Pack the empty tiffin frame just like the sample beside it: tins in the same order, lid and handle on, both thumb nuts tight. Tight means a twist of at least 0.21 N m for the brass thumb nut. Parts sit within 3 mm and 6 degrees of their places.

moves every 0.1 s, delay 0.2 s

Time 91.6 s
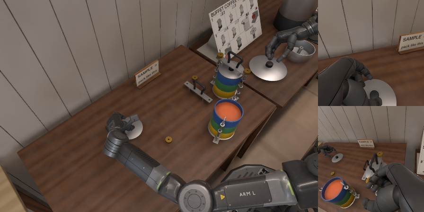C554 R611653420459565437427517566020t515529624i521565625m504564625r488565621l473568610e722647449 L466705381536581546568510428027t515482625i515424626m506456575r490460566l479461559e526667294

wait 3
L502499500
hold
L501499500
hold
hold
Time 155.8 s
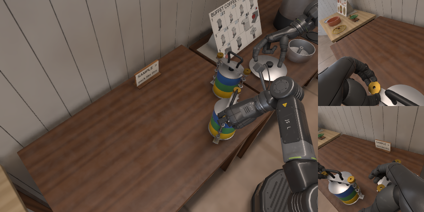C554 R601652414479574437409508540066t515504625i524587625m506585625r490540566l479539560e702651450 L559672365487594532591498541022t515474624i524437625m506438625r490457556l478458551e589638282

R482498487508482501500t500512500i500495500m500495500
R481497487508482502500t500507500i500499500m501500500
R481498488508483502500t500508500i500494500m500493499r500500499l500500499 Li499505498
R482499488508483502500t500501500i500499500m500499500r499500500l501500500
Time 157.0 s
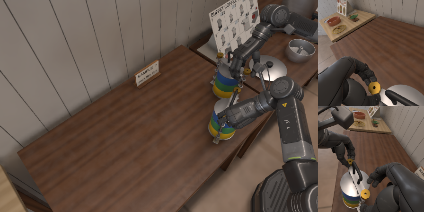C554 R578660399513592463405500468044t515517624i524576625m506576625r490540566l479539560e668639422 L559672365487594532591498541022t515475625i524437625m507438625r490457556l478458551e589638282

R496509496503495501500
R499503500
Lt501491498
hold
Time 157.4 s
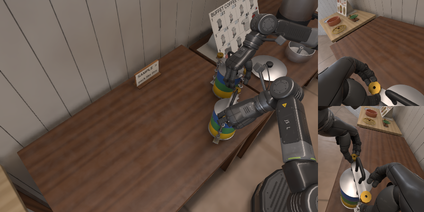C554 R575665398515594468409501459044t515517624i524576625m506576625r490540566l479539560e664636416 L559672365487594532591498541022t515475625i524437625m507438625r490457556l478458551e589638282

hold
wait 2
R503499500
hold
hold
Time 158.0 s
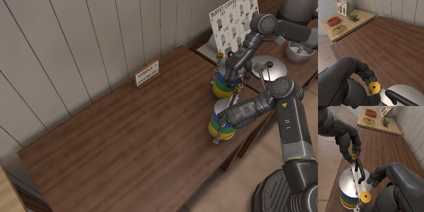C554 R575665398515594468409501459044t515517624i524576625m506576625r490540566l479539560e664636416 L559672365487594532591498541022t515474625i524437625m507438625r490457556l478458551e589638282

R502498500
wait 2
R502504500
R502509500500499501500
R502512500e501505503
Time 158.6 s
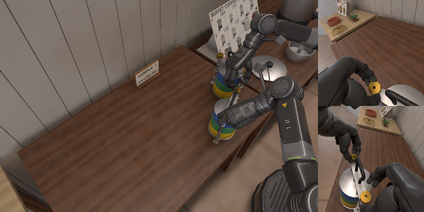C554 R575665398515594468409501459044t515517624i524576625m506576625r490540566l479539560e664637416 L559672365487594532591498541022t515474625i524437625m507438625r490457556l478458551e589638282

R501511500e502503502
R501510501e501503501 Le501497501
R501509500e502503500
R502505500
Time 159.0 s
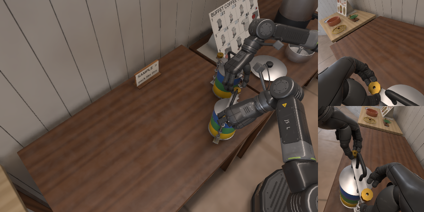C554 R575671398515594469409500459044t515517624i524576625m506576625r490540566l479539560e665639418 L559672365487594532591498541022t515474625i524437625m507438625r490457556l478458551e589638282

hold
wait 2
Rt500505500i500495500m500495500 Lt500490498m499504499
hold
Rt500505500i500495500
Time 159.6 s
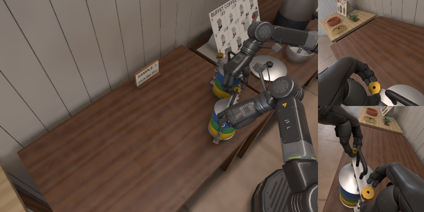C554 R575672398515594468409500459044t515517624i524576625m506576625r490540566l479539560e665639418 L559672365487594532591498541022t515474625i524437625m507438625r490457556l478458551e589638282

R502499500501501501500t500504500i500495500m500495500 Lt501490498
Rt500504500i500495500
Rt500504500i500495500m500495500
Rt500504500i500495500m500495500
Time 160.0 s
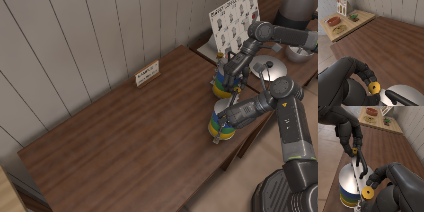C554 R575672398514594469409500459031t515523624i524569625m506570625r490540566l479539560e666640419 L559672365487594532591498541022t515474625i524437625m506438625r490457556l478458551e589638282

R502498500500501500500t500504500i500495500m500495500 L501499500500502500500
R502498501500507500500t500504500i500500499m500495500 L501499500500508501500
R503499501500515500500t500502500i500498500m500499500e513502521 L500499500500515501500
R504499501500524500500t501507498i499496499m500498499r500500499l500500499 L500499500500524500500
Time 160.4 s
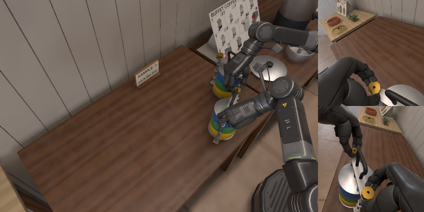C554 R575672398513594469408500461024t515526625i524565626m506564625r490540566l479539560e667640421 L559672365488594532592498539022t515474625i524437625m506438625r490457556l478458551e589638280

R504499500500531500500t501511497i499493499m500496498r500500497l500500497 L499499500500532500500t499488497i499506498
R504499500500535500500t502511497 L499499500500537501500t499490498i500505499
R504498499500536501500t502512497i499492498m500495498r500500497l501500497 L499499500500538501500t499489497i499506498m500504498e506503472
R504499499499537501500t503513497m500495498r500500497l501501497 L499499501501538500500t499488497i499507498m500505498
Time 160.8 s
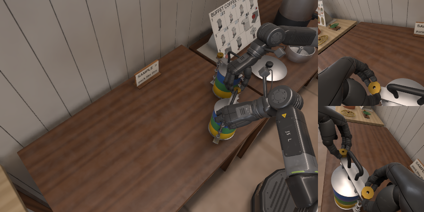C554 R575672398502594467400500496022t514527624i524565626m506564625r490540564l479539558e676639432 L559672365500594534600499502022t516474625i524437625m506438625r490457556l478458551e590639269

R503499499499537500500t503514496i498491497r500500497 L499499501501537500500t499486497i499508498m500506498
R503498499500537500500m500495498r500500497l500500498 L499499502501537501500t499487497
R503498499500537500500t504514496r500500497l500500498e488483486 L500499502501538501500
R502498499500537500500l500500498 L500499502501538500500
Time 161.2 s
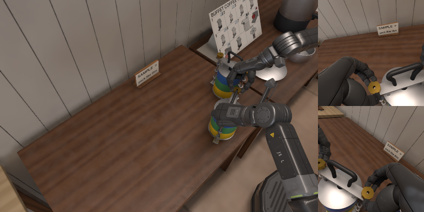C554 R576672398484594471412500547021t514527624i524564626m506563625r490540561l479540555e677632433 L558672365518594530587499451021t516473624i524436625m506438625r490457556l478458551e592641263

R502498499500537500500 L500499503501538500500
R502498498500537500500i499492498r500501498l500501498 L501499503500537500500
R502498498500537499500 L502499503500536501500
R502498498500537499500e476496461 L502499502501530501500t499490497m500505498e496500530
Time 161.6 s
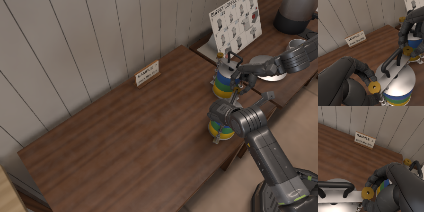C554 R576672397471594483447499585021t514527624i524564625m506563625r490540558l479540553e671628425 L558672366530594517549500413021t516473624i524436625m506438625r490457556l478458551e590644270

R502498498500536500500t505515496r499501499l500501499 L502499501501522500500t499492498i499506498m500504498
R502498498500529500500 L503499501500512500500
R502498498500522499500
R502498499500512499500r500502499 L502499500500501501500t499491498i499507498
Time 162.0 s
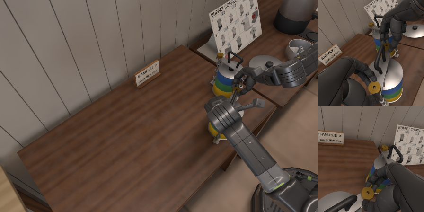C554 R576672397466594499495499600021t514527624i524564626m506563625r490541557l478541551e662628410 L558672366535594506513501401021t515473624i524436625m506438625r490457556l478458551e589644280

Lt500489497m500505498
R502498500500501500500 Lt500488497i499508498m500506498
Lt500487497
Lt500489497i499507498m500505498
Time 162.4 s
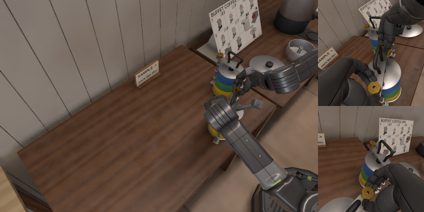C554 R576672397467594504509499600021t515527624i524564626m506563625r490543556l478542551e660628406 L558672366534594505511501401021t515473624i524436625m506438625r490457556l478458551e589644280

Lt500492498i499506498m500504498
hold
hold
R501497501 Lm500504499
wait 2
Lt500489498i498507498m500505498
Lt500487497i498508498m500506498
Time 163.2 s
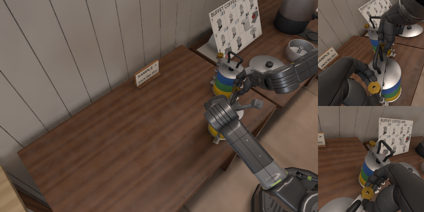C554 R576672397467594504510499600021t515527624i524564626m506563625r490543556l478542551e660628405 L558672366534594505511501401021t515473624i524436625m506438625r490457556l478458551e589644280

Rt502507499i499496499m500498500 Lt500494499i499504499m500503499
Rt500499500i500499500m500499500 Lt500501500i501500500m500500501
Ri500501500m500501500 Li501499500m500499500
R502498500t500499500i500502500m500502500 Lt500502500i500498500m500498500
R502499500500495500500t501499500i500503500m500503500 L502499499500494500500t500502500i500498500m500498500
R502499501499485500500t501498500i500503500m500503500 L502499499500485500500t500503500i500497500m500497500
R502499502499474500500t500494500i500508500m500508500r500499504l500499503e515495531 L502499498499475500500t500506500i500493500m500491500r500502503l500501501
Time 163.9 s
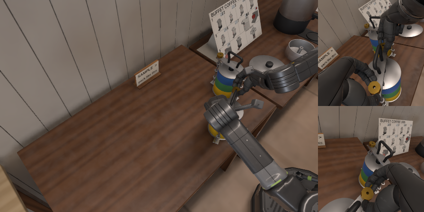C554 R576672397467594504509499600026t514525624i524566626m506565625r490543556l478542551e661628406 L558672366534594505511501401025t515475624i524434625m506436625r490457556l478458551e589644279

R501500504499465500500t500495500 L502499498499465500500t500504500r500503504l501502505
R501499504499459500500t500497500i499504499r500498507l501498506 L503498498500458500500t500502500r500502507l500501504
R500499503499457501500m500502500l500499503 L504499498500457500500l500501503e506489473
R500499503499456501500m500501500r500500504 L504499498500457500500r500500504l500500502e504493484
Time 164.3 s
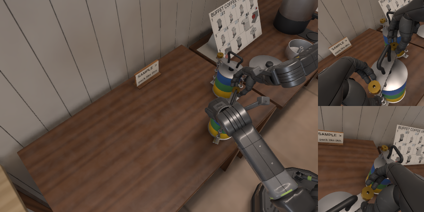C554 R575672398469594490470500595038t515520624i524574626m506572625r490542559l478541553e668627421 L558672365530594517550500413038t515480624i524428625m506428625r490459559l479460554e591643267

R499500503499456500500r500500502l500500502 L504499499500456500500e500500499
R498499502499455500500r500500502e515508518 L503499499500454499500r500500502l500500502
R498499501499457501500 L503498499500456500500r500500502
R498497501499459501500r500500502l501500502 L503497500500459500500l500500502
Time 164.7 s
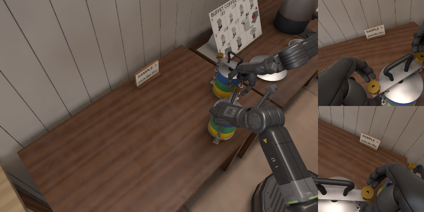C554 R575672398481594473419501559039t515520624i523573625m506573625r490541564l478540557e677631433 L559673365514594531591500459038t515480624i524427625m506427625r490460564l478460557e592641264

R499499501499461500500r500499501 L504499500500461500500
R498499500499461500500 L503499500499461500500l501500501e494492538
R498500500499462500500 L504499500499461499500
R499500499499467500500e473500465 L503498501499466499500l501501501
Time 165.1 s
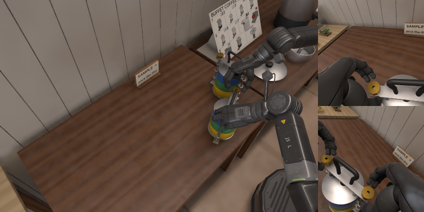C554 R575672398500594466400502505039t515520624i523573625m506573625r490540566l479539559e674638430 L559672365495594535599500516038t515480624i524427625m506427625r490460566l478460559e589639276

R500498498499473501500 L504498501499472499500e500493533
R502497499500483501500 L503499500499483500500e501492521
R503499499 L503499500
hold
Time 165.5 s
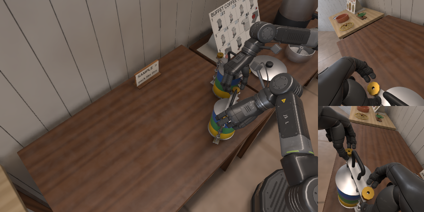C554 R574672398515593467408501462039t515520624i523573625m506573625r490540566l479539559e665637417 L559672365481594529582499557038t515480624i524427625m506427625r490460566l479461560e589636288

hold
hold
hold
hold
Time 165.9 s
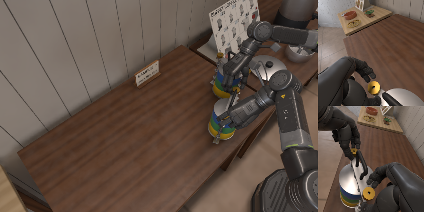C554 R574672398516594468409501459039t515520624i523573625m506573625r490540566l479539559e665637416 L559672365480594528581500559038t515480624i524427625m506427625r490460566l479461560e589636289

R502499500
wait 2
Rt500502500i500499500m500498500 Lt500498500i499502500m500502500
Rt500505500i500496500m500495500e501497501 Lt500495500i499505500m500505500
Lt500495500m500505500
Rt500504500i500496500m500495500 Lt500495500i500505500m500505500
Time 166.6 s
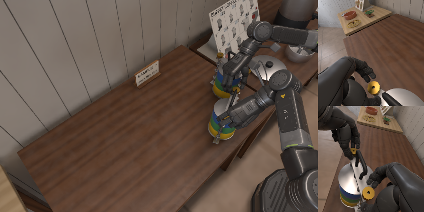C554 R574672398516594468409501459037t515520624i523573625m506573625r490540566l479539559e665636416 L559672365480594528581500559037t515479624i524428625m506428625r490460566l479461560e589636289

R502498500t500504500i500496500m500495500 Lt500496500i500505500m500505500
Rt500504500i500496500m500495500 Lt500501500i500505500m500505500
Rt500504500i500496500m500495500 L501499500500501500500t500501500i500505500m500505500
R503499500500502500500t500499500i500496500m500500499 L501499500500502500500i500503500m500505500
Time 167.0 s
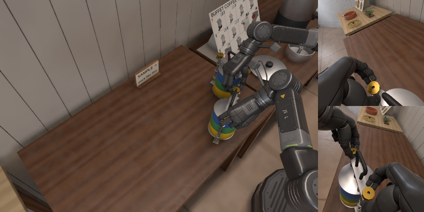C554 R574672398515594468409501459026t515526624i523568625m506566625r490540566l479539559e665636417 L559672365480594528581500559026t515475625i523435625m506434625r490460566l479461560e589636289

R503499500500508500500t500501499i500501500m500499499 L501499500500507500500t501493499i500501499m500501499
R503499501500515500500t501507499i500499500m500496499r500500499 L501499500500514500500t501486497i500503499m500502498r500500497l500500498
R504499501501524501500t501513497i499497499m500494498r500500497l500500497 L500499500500524500500t501482495i499505498m500504497l501500497
R504499501501532501500t501509498i500497499m500495498 L499498499500532500500t500484496i499506498m500505498r500500497e502500465
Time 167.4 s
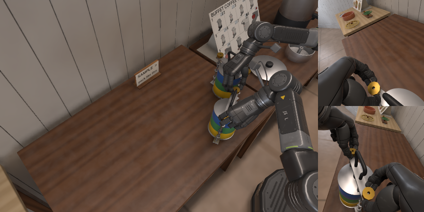C554 R574672398513594467406502466025t515526624i524566625m506566625r490540566l479539559e668636423 L559672365482594529585499553024t515476625i524437625m506437625r490460566l479461560e589637286

R504499500500535501500t501509498i499496499m499494498r500500497 L498498499500535500500i499507498m500506498r500500497l501499497
R504499500499536501500t501509498i499495499m499493498r500500497l501501498 L498498499501536501500r500500497
R503499500499537500500r500500497l501501498e508471503 L498498500501537501500r500500497l500500498
R503499499500537500500r500500497l501501498 L498498500501537500500r500500497l500500498
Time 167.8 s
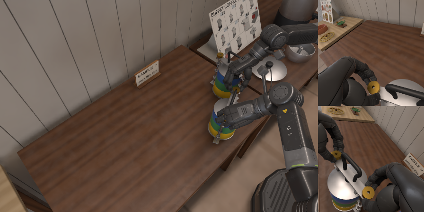C554 R575672398497594466401501510023t515528624i524566625m506565625r490540563l479540556e678630433 L559672365497594533599499512022t516473624i524437625m506436625r490460562l479461556e590638271

R503499499500537500500t501511497r500500497l500500498 L498498500501537500500
R503499499500537500500t501513496i500495498m500493497l500500498 L498498501501537500500r500499497l500499498
R503499499500537500500t501514496r500501498l500500498 L498498501501537501500e501502496
R503498499500537500500t500512497l500501498 L498498501501536501500
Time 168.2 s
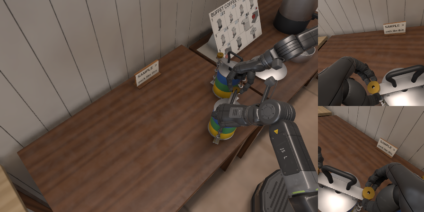C554 R575672398480594472419500558022t515527624i523565625m506565625r490540559l479540554e677619429 L559672365514594531592499460022t516473624i524436625m506436625r490460559l479460553e592640263

R503498498500536500500t501514497r500501499e481490469 L499498502501536500500r499499499l500499499
R502498498500537500500t500512497i499496499m500494498r499501499e477499466 L499498502500537500500
R502498498501537500500t500510498i499497500m500495499l500501499 L499498502500537500500
R502498498501536500500m500495498r499501499e474527466 L500498502501536500500r500499499l500499499
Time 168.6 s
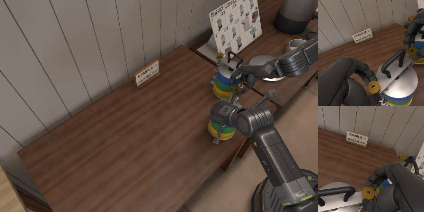C554 R575672397469594486459500591022t515528624i524565625m506565625r491541557l479541552e669616417 L559672365528594520560500420022t516473624i524436625m506436625r490459557l479459552e591641267

R502498498500529500500t501512497i499496499m500494498r500501499e478531472 L501498502501530500500
R502500500500521500500t503511498i500497499r500502499 L501498502501521500500
R502499500500512500500t503512497i500497499m499493497 L502497501500512500500
Rt503510498m499494498
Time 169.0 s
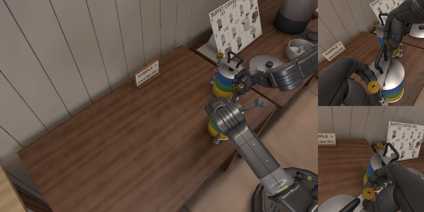C554 R575672397466594501503500600022t514527624i523564625m507565626r490542556l478542551e661625406 L558672366534594507518501402022t516473624i524436625m506436625r490458556l478458551e589643278

Rt503511497
Rt502510497i499498499
hold
Rt501505499i500499500m500497499 L501498500t499493499i499504499m500503499
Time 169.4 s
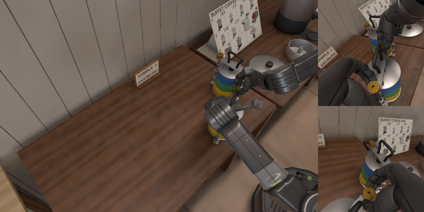C554 R575672397467594504510500599022t515527624i524565625m506565626r490543556l478542551e660625404 L558672366534594504511501401022t516473624i524436625m506436625r490458556l478458551e589643280

Rt500500501i501500500m500499500 Lt501500500i500501500m500501500
Rt500499500i500501500m500501500 Lt500501500i500499500m500499500
R502499500500499500500t500499500i500502500m500502500 Lt500501500i500498500m500498500
R502499501500494500500t500499500i500503500m500503500 L501498500500494500500t500502500i500498500m500498500
R502499501500486500500t500498500i500503500m500503500e507503518 L502498499500485500500t500502500i500497500m500497500
R502499502500475500500t501494500i500506501m500507500r500498504l500498503e513510532 L502499498499475500500t500507500i500492500m500493500r500500503l501502502
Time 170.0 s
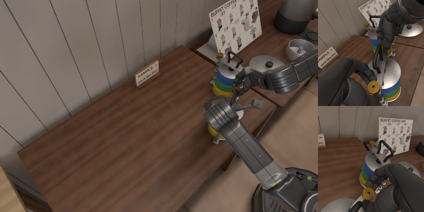C554 R575672397467594503509500600026t514525624i524566625m506566626r490543556l478542551e661625406 L558672366534594505512501401026t516475625i524434626m506434625r490458556l478458551e589643279

R502500503500464500500r500499503l500499503 L502499498499465500500t499504500i500493500r500501504l500501503
R502500505499458500500t501497500r500498507l501498506 L503499498499458501500m500495500r500503504l501502506
R502499504499457500500i500502500l500499503 L504499498500457500500r500501505l500500504
R501499503499457500500r500500504 L504499498500458500500l500500502
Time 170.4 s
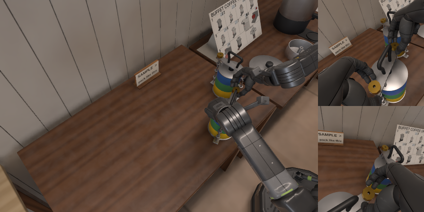C554 R575673398468594490469499595038t515520625i524572626m506573626r490542559l478541553e669628422 L558672365530594517550499413038t516480625i524427626m506428625r490458559l478459553e591641267

R499499502499456501500r500500502l500500502e521511526 L504499499500456500500r500500504l500500502e500498498
R498499501499455501500r500500502 L504498499500455500500r500500502
R498498501499457501500 L504499500501457500500r500500502
R499499501499460500500r500500502l500500501 L503499500500459500500r500500502l500500501
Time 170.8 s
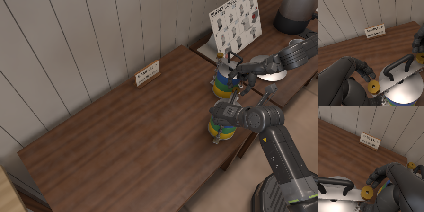C554 R575673398481594473419500559039t515520625i524574626m506574626r490541564l478540557e677633433 L559672365514594531591500459039t515480625i524426626m506426625r490460564l478460557e592640264

R498499501499460500500l500500501 L503499500499459500500
R498499500499460500500 L504499500499459500500e494492540
R499499500499460501500 L504499501499460500500l501501501e496489542
R500499499500465501500l501499501e474497466 L504498501499466500500e498492539
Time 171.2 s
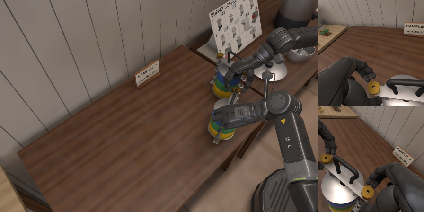C554 R575673398500594466400501504039t515520625i524574626m506574626r490541566l478540559e674640430 L559672365495594534599500517039t515480625i524426626m506426625r490460566l478460559e589638276

R500499498500473501500 L504498501499473499500e500497533
R501498499500485501500 L503500500499485499500
hold
L502499500499499500500
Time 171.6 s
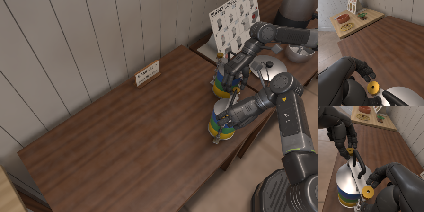C554 R575673398514594468408501461039t515520625i524574626m506574626r490541566l479539560e665638418 L559672365481594529582499557039t515480625i524426626m506426625r490460566l479461559e589636289

hold
hold
Rt500506500i500494500m500494500 Lt500494500i500506500m500505500
Re500495499
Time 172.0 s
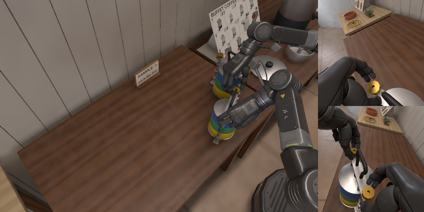C554 R575673398515594468409500459039t515520625i524574626m506574626r490541566l479539560e665638417 L560672365480594527581500559039t515480625i524426626m506426625r490460566l479461559e589636289

Ri500494500m500494500 Li500507500m500505500
Rt500505500i500494500m500494500 Lt500495500i500507500m500505500
Rt500505500i500494500m500494500 L501499500t500495500i500507500m500505500
Rt500505500i500498500m500494500 Lt500498500i500507500m500505500
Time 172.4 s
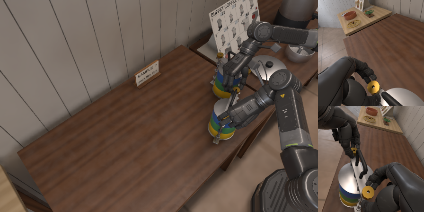C554 R575672398515594468409500459027t515525625i524568626m506567626r490541566l479539560e665637418 L560672365480594527581500559028t515475625i524433626m506432625r490460566l479461559e589636289

Rt500501499i500496499m500498499 Lt500500499i499501499m500506499
R503499500500502500500t500507498i499494498m500496498r500500499l500500499 L501499500500502500500t500493498i499504498m500502499r500500499
R503499500500507500500t501512496i499491497m500494496r500500497l500500497 L501499500500508500500t501486497i499506498m500503498r500500497l500500498
R504499501501514500500t501515496i498491498m500492497l501500497 L501498500500514500500t501484496i499508498m500504498
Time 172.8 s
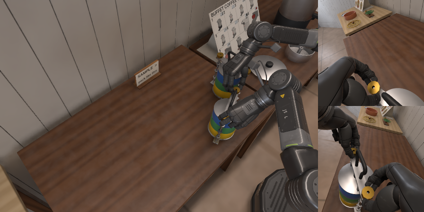C554 R574672398514594468409500459023t515527625i524566626m506565626r490541566l479539560e666637418 L559672365481594527581500559024t515475625i524437626m506436626r490460566l479461559e589636289

R504499501501524500500t502515496r500500497 L500498499500524500500t501487497i499506498m500503498r500500497l501500497
R504498501500532500500r500500497l501501497 L499498499501532500500i499507498m500504498r500500497
R505499500500536501500i499491497 L499498499501536501500t501487497r500500497l501499497e503503463
R505499500500537501500r500500497e515475515 L499498499501536501500t500486496i498508498m499505498r500500497
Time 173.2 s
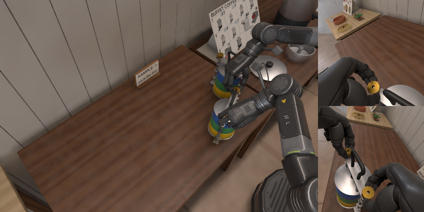C554 R575673398507594467401501483021t514529624i524565626m506564626r490541563l479539557e674636429 L559673365489594531593499536022t515473624i524437626m507436625r490460563l479461557e589637279

R504499499500537500500t503514496r500500497l500500498 L499498500500536500500t501484496i498509498m499506498r500500497l500500498
R504499499500537500500 L498498500501537500500r500500497l500500498
R503499499500537500500r500501497l500500498 L498498500501537500500l500500498
R503499498500537500500 L498498501501537500500
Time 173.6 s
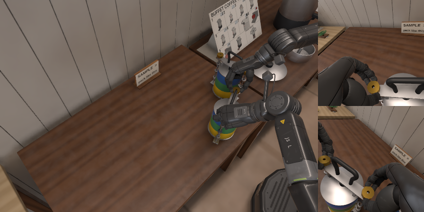C554 R575673398489594468406500535021t515528624i524565626m506564626r490541560l479540553e678626433 L559672365506594533599499485021t516472624i524437626m506436625r490460560l479460554e591638266

R503499498500537500500 L498498501501537500500t500485496i498510497r500499498l500499499
R502498498500536500500r499501498l500501499e482487473 L499498501501536500500
R502498498500536500500 L499498502501536500500
R502498498500537500500e476501466 L499498502501537500500r499499499l500499499
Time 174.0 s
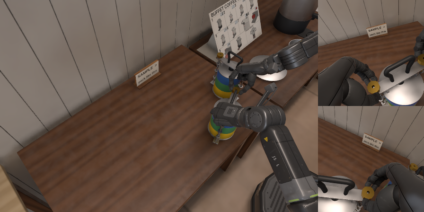C554 R575673398474594479436500577021t515528624i524565625m506564626r490541557l479540552e673620425 L559672365522594526578499437021t516472624i524436626m506436625r491460557l479460552e592641263

R501498497500537500500e475516466 L500498502501536500500
R501499497500536499500e475525464 L500497502501535500500
R502499498500530499500 L501497502501530500500t500485496r500498499
R502499498500521499500 L501497502500521500500
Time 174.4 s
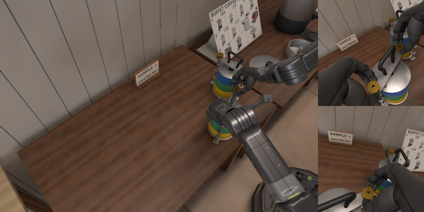C554 R575672397466594495483499599021t515528624i524564625m506563626r490542556l478541551e664624412 L558672365532594513537500407021t516472624i524436626m506436625r490459556l478459551e590643273

R502499499500512500500 L502497501500512500500
R502499500499505500500
hold
hold
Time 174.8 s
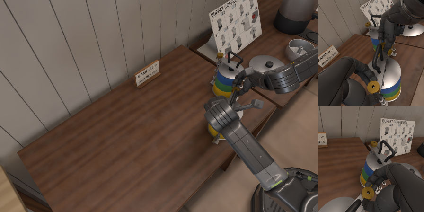C554 R575673397467594504509499600021t515528624i524564625m506563626r490542556l478541551e660626405 L558672366534594505511501401021t515472624i524436626m506436625r490457556l478458551e589643280

Rt503511498i499494499m500495498r500501500l500501500 Lt500489497i499508498m500504499
Rt501504499i500498499m500498499 L501498500t500496499i500503499m500501499
Rt500499500i500501500m500501500r500499500l500499500 Lt500501500i500499500m500499500
R501499500500498500500t500499500m500501500r500499500l500499500 L501498500500498500500t500501500m500499500
